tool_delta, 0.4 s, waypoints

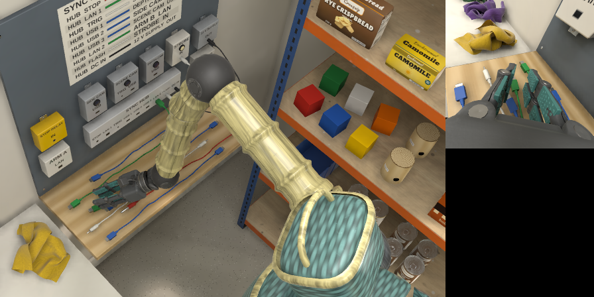R -209 1633 901, -84 53 -11, -13 0 99, 26. Base. Camera 1696, 9 82 56, 99 -11 0

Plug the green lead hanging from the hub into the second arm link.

R491503510524508486500 B500500501
